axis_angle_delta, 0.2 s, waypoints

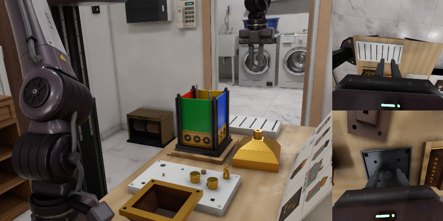R 442 -561 6, 0 0 -100, 0 -100 0, 49. L 533 276 207, 0 1 -100, 100 0 0, 18. Base. Camera 758 -798 376, -47 83 -29, 88 47 -6

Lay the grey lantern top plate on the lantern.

right position: 0.1 0.0 0.0; rotation: 0.17 0.14 -0.98 0.3; gripper: 1.1
left position: 0.0 0.0 0.0
base: 0.0 0.0 0.0
